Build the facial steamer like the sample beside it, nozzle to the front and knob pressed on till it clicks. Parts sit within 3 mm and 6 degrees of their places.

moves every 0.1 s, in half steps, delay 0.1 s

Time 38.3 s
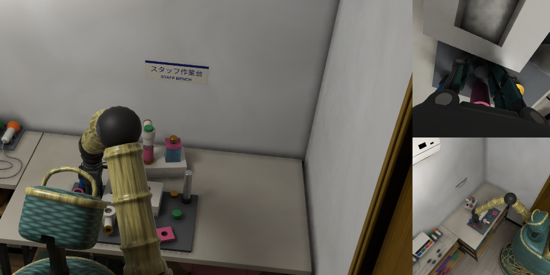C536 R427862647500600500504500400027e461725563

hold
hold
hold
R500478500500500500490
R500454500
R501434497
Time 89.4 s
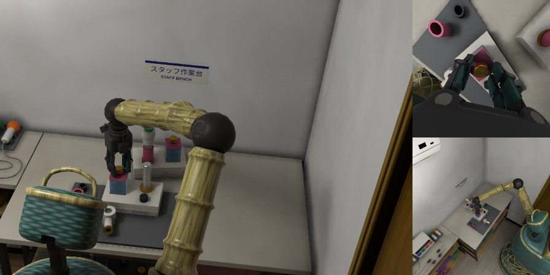C536 R448829652501600500585499552042e521727568

R497482499
R495464498500502500503
R472464493500506500500
R448478487500512500508
R423498481500518500500e442488503
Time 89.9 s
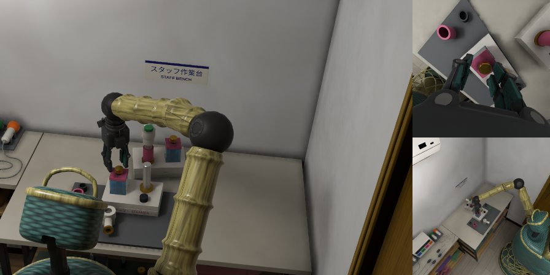C536 R444823651500600500587500549048e520725566

R410514478500522500506e429492509
R409532476500524500500e421496510
R413544478500524500500e422500512
R427554481498524501500e430506515
R442560485501520502500e440512514
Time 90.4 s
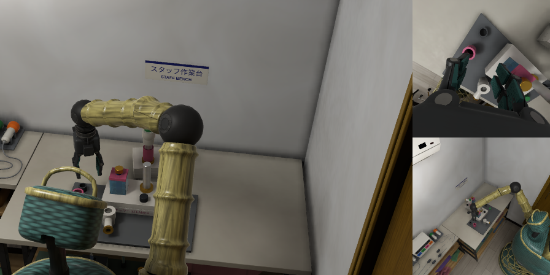C536 R421830646501600500596499529058e500723568

R462560489501514502500
R480550494500508500500
R493534499500504500500
R497522499
hold
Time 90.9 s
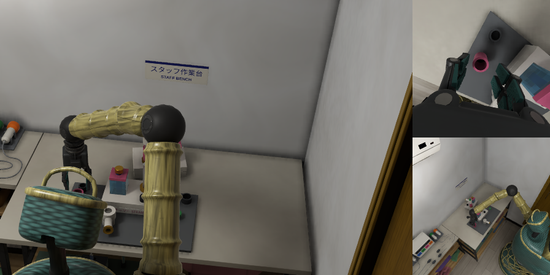C536 R413844644501600500598499520058e488727571

R500502500
R500500500
hold
R500502500
R500514500
R498530501
R498542501
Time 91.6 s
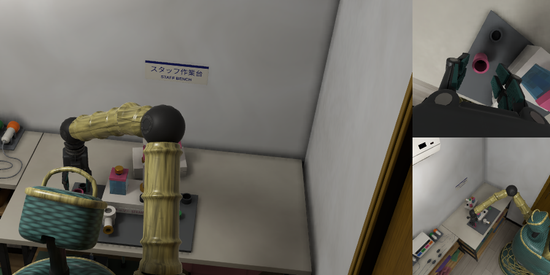C536 R413846644501600500598499520058e488727572

R499544498
R499536498e497514517
R500526500
hold
R500502500
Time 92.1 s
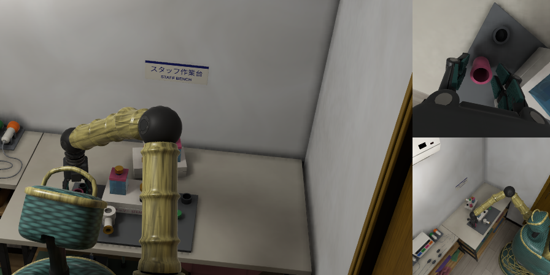C536 R413856644501600500598499520058e486731576

R499498498500500500473
hold
hold
hold
hold
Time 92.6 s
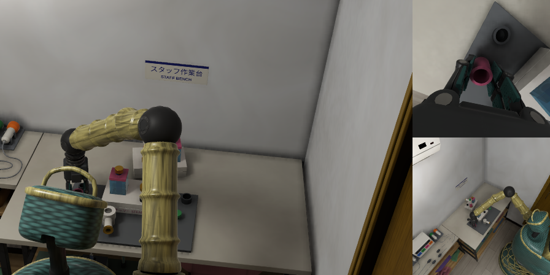C536 R413856644501600500598499520036e486731576

R500500500500500500492
hold
hold
R500480500
R503456501500500500504
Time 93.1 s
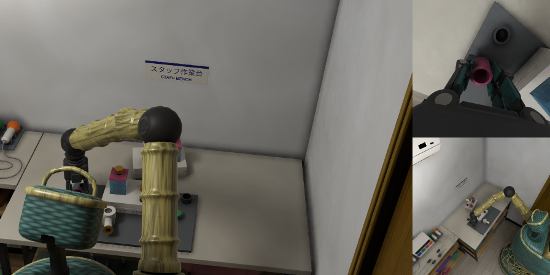C536 R413855644501600500598499520036e487731576

R509428500
R519414502
R529410506e543472469
R541414508e550476470
R554420512e553478471
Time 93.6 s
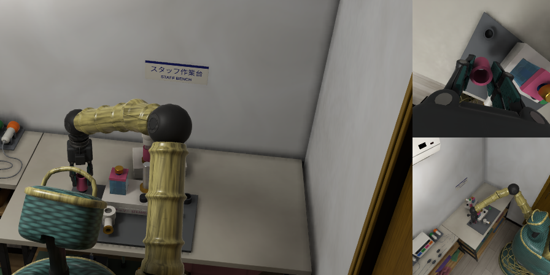C536 R418835645501600500598499520036e493724569

R563426513e554482473
R570434514e556484474
R577444515
R583450517
R585458518
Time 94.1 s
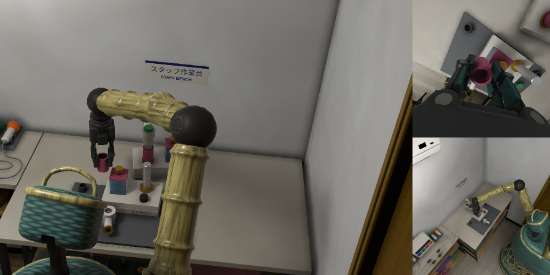C536 R437817648500600500598500520036e508719562

R589466521e560500483
R591472520e561504485
R589482516e555506486
R582492515e548508489
R566502514e537508494
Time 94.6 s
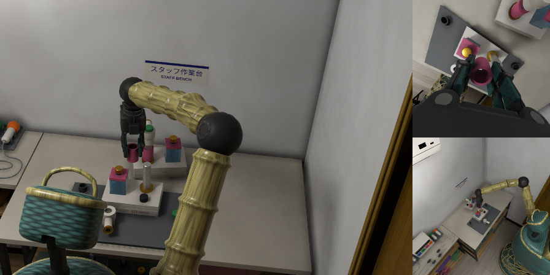C536 R462809653500600500598500520036e525720557

R549510510e528508498
R529514506
R512512503
R503508501
hold
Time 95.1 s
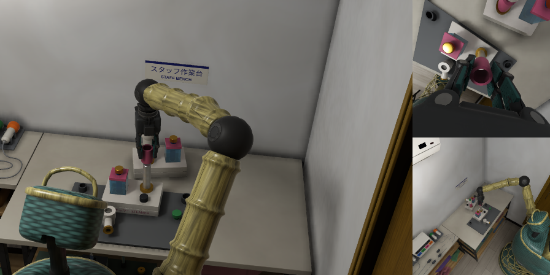C536 R472812655501600500598499520036e532722556

hold
hold
R499508498
R499518498
R500518500
R500514500
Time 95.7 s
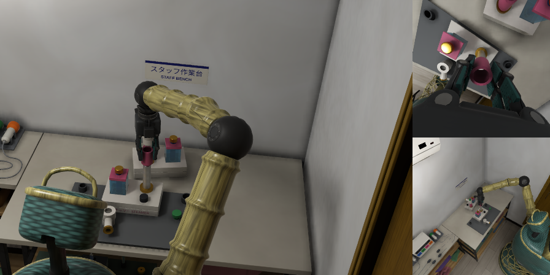C536 R472814655501600500598499520036e531722557

R500510500
R500510500
hold
R499502498
hold
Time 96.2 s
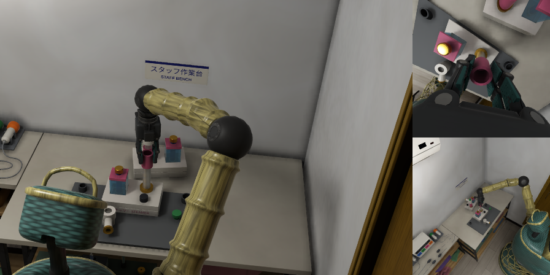C536 R472817655501600500598499520036e531723558

hold
R498522501
R498548501
R500566500e501518522
R500570500e502520523
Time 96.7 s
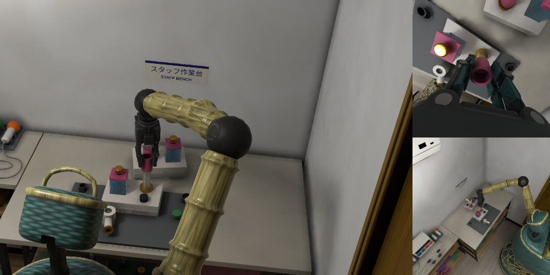C536 R472822655501600500598499520036e531724559

R500570500e500520524
R500562500e497516521
R499544498e498512514
R499524498e500506509
R499508498e500502504
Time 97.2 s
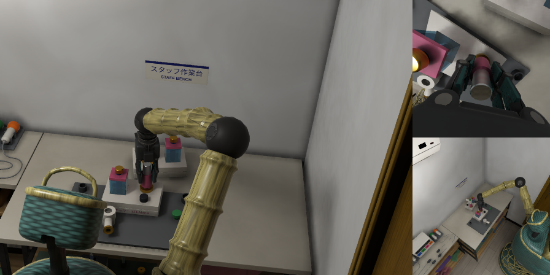C536 R472840655501600500598499520036e531729566

hold
R500500500
hold
R500500500500502500516
hold
hold
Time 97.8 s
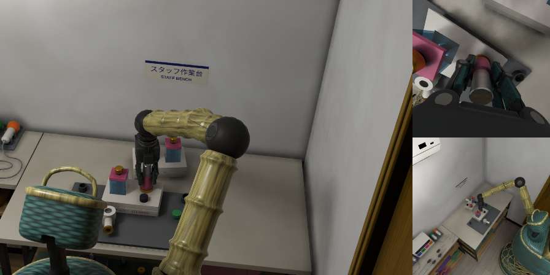C536 R472841655501600500598499519038e531729566

hold
hold
hold
R498476501
R498450501
R499426498e506482475
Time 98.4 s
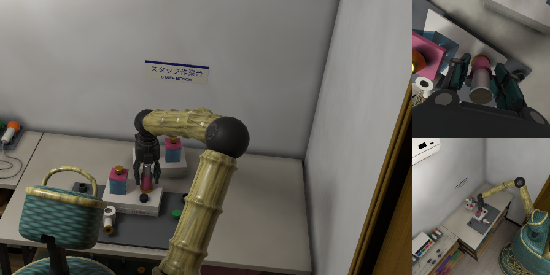C536 R472839655501600500598499519052e531728565

R499414498e508480470
R495420494e502478471
R486438484500500500505e495478474
R468468464e488478475
R451494446500502500510e482476475
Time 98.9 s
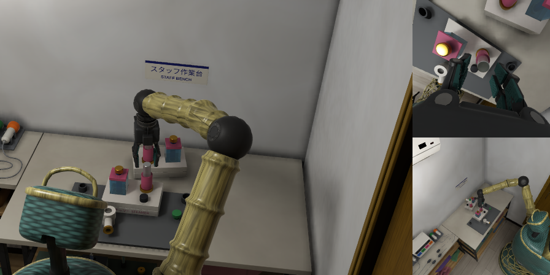C536 R471819654501600500598499519053e531722557

R440520433500504500500e477476480
R439536429500504500504e471480485
R440550431500504500500e467484491
R441558435498504501500
R445560437498504501500
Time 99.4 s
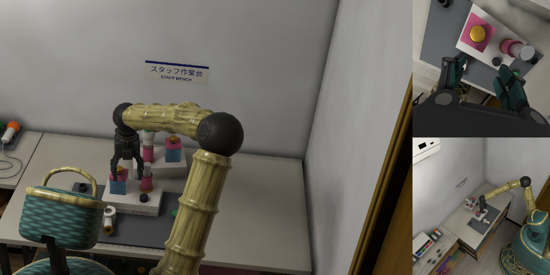C536 R455825636501600501599499516068e524716552

R453562445
R462556456501502502500
R475548470
R485534483
R494522492e497508512
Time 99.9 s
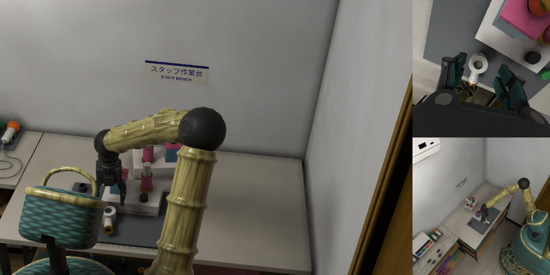C536 R443842623501600501599499514068e512714554

R498510496
hold
hold
hold
R500516500
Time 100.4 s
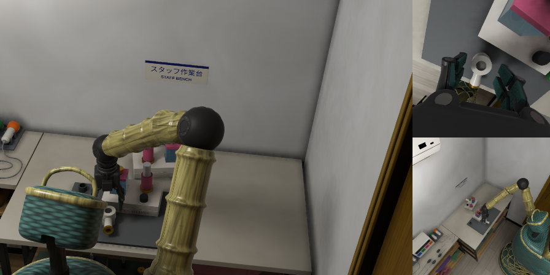C536 R443844622500600501599500514068e513715555

R498532501
R499542503
R498544501
R499536498
R500524500
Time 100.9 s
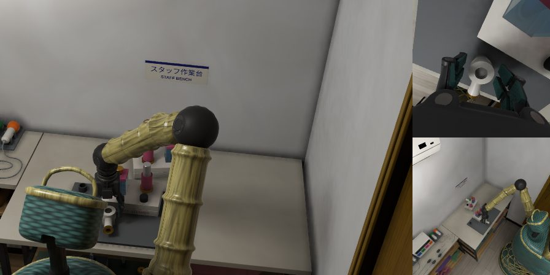C536 R443854622500600500599500514068e509718560

R500512500
hold
R499500498499500498500
R500498500499500498473
R500500500
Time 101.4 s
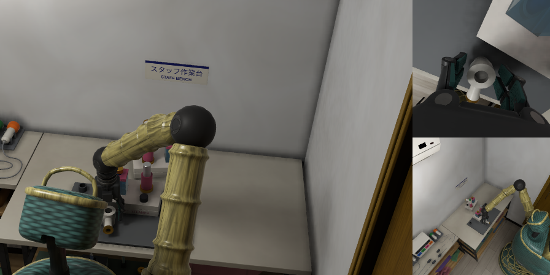C536 R443856622501600500599499514067e508718560

hold
hold
hold
hold
R500476500e518498492
R502450504500502500490e526490479
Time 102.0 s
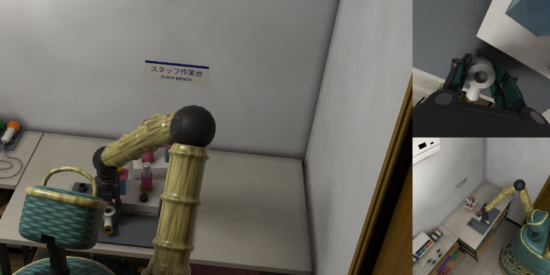C536 R443856622501600500599499514047e508718560

R509424509500506500500
R515408517500508500500
R525404530500508500500
R534410540498510501500e537492474
R541418547498510501500e535498484
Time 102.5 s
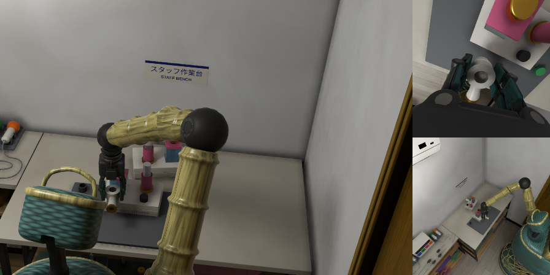C536 R447833627501600500600499507047e515714551

R545424554500510500500e528500489
R550430561502510499500e522504496
R555440563501510497500e519506502
R557450566499510498500e516510510
R554462565500508500500e514514516
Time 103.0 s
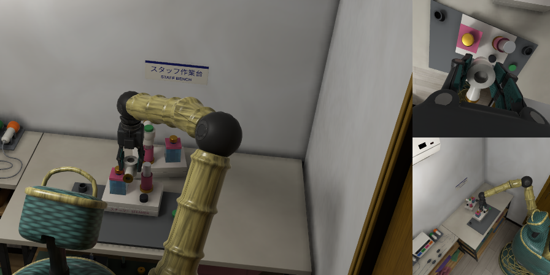C536 R461814643500600500600500498047e524714549

R547478555502506499500e512516516
R538494544
R524504528
R510510513
R502508504
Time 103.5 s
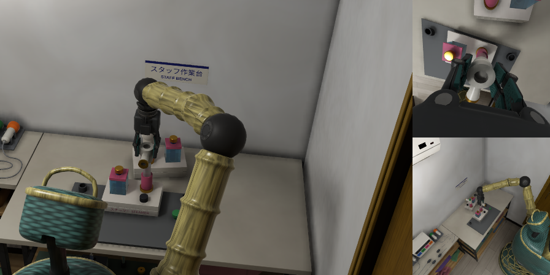C536 R472811655501600500600499494047e527719554

hold
R499500498
hold
hold
hold
R500512500
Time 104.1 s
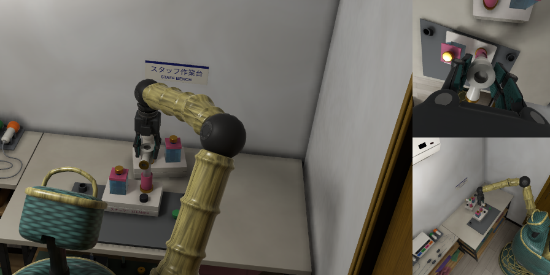C536 R472811655501600500600499494047e527719554

R500522500
R501520502
R500514500
R499520498
R500528500
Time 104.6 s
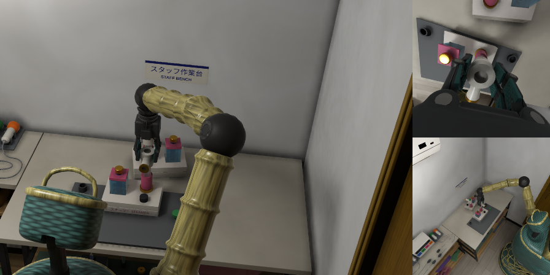C536 R472816655501600500600499494047e526720556

R498526501
R498516501
R499506498
hold
hold
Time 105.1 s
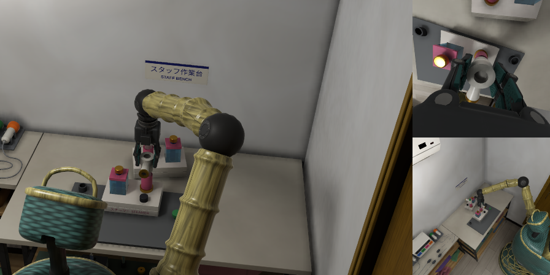C536 R472821656501600500600499494047e526721557

hold
R500500500500500500514
hold
hold
hold
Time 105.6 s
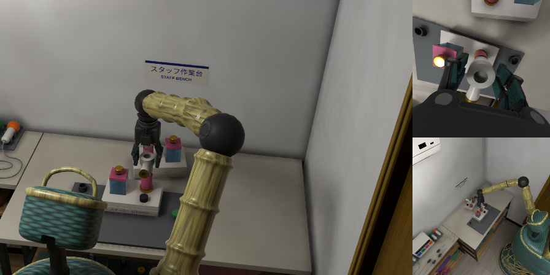C536 R472821656501600500600499494061e526720557

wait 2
R498478501e503498497
R499454498e506492489
R511438491e511486475
R526436479500500500497e521482464
R549458462e540484453
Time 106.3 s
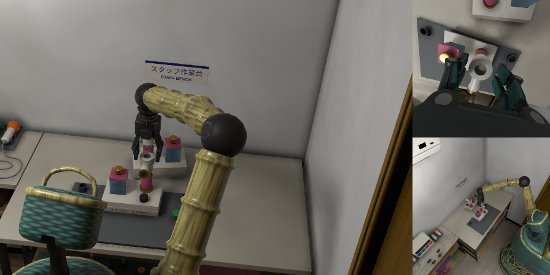C536 R474811654501600500600499494061e529718552

R569490448500500500496e556488445
R573524444e561496452
R569546448499500498497e558502462
R557568456
R547580463498502501500
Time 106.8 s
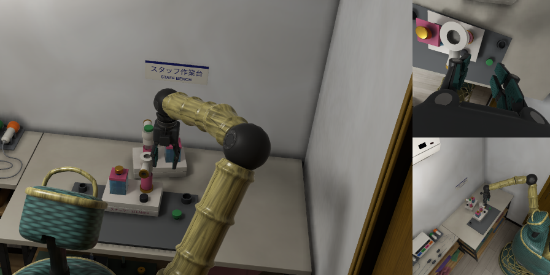C536 R490813642501600501600499494052e542716541

R536588472
R528592478e520520515
R519592484e514522525
R513588490e505520531
R506574495e498518529
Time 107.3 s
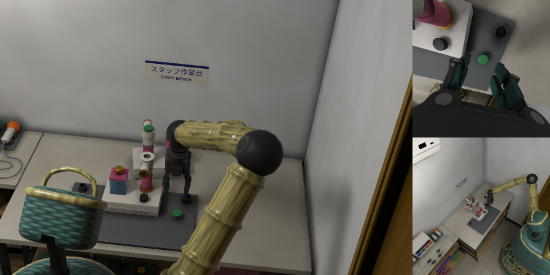C536 R499837635500600500600500493052e549721542

R501558497e497514526
R499538498e497510517
R499522498e498506510
hold
R500502500
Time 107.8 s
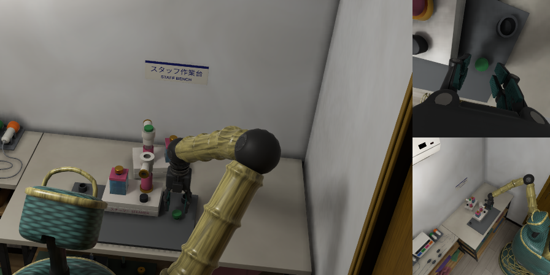C536 R500852634500600500600500493052e549725548

hold
hold
R500516500
R501532502
R501536502
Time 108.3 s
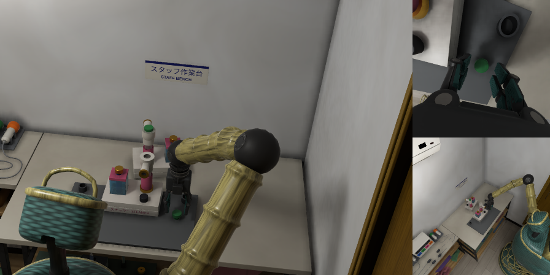C536 R501854634500600500600500493052e549725549

R500528500
R499514498
hold
hold
R499500498500500500472
hold
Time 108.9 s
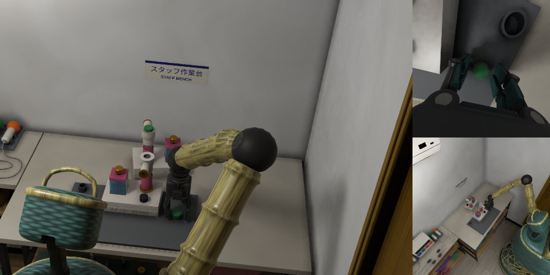C536 R501859634500600500600500493052e547727553

hold
hold
hold
hold
hold
R500498500500500500490
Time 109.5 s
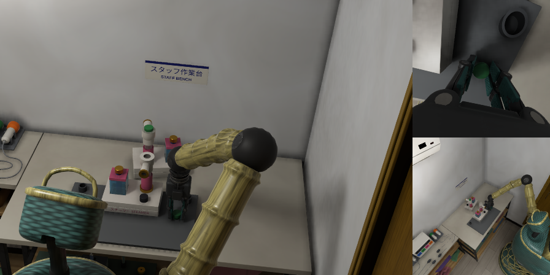C536 R501860634500600500600500493031e547727553

hold
hold
hold
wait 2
R498480501
R498456501e508488479
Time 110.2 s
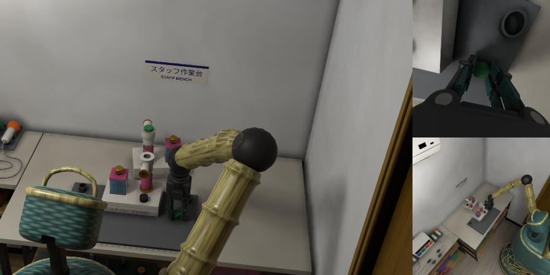C536 R501859634500600500600500493030e548727552

R496430502e512482468
R495414503e507478462
R490406507e500478462
R484406512e495480469
R479408516e488480479
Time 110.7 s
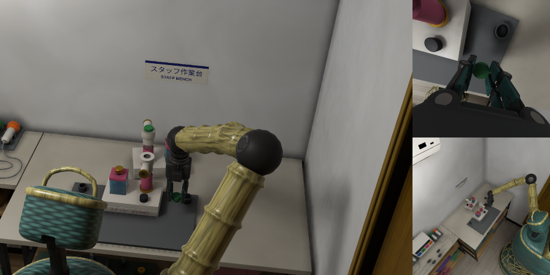C536 R499835636500600500600500493030e549721542

R472410520e483482486
R463414524e473484495
R459420530e465486505
R450428539e459490517
R442438542e453494526
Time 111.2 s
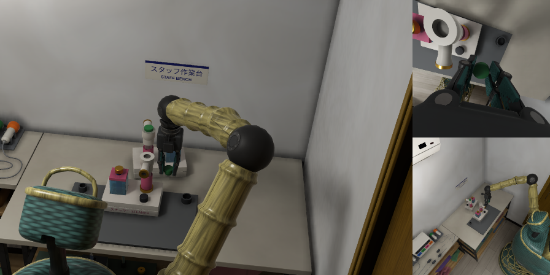C536 R490814642500600500600500493030e543717541

R439454544e448498535
R437470545e450502539
R446488540e455506536
R459500530e465508529
R475506518e481506520
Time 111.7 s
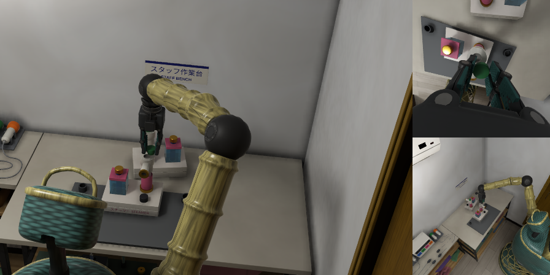C536 R473805654501600499600499493030e528717551

R486510509e491504513
R495506504e498502505
Re500502500
hold
hold
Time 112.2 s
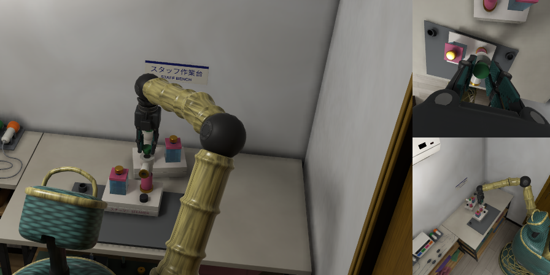C536 R472806655500600500600500493030e527718553

R499512498
R499524498
R500524500
R500516500
R500518500
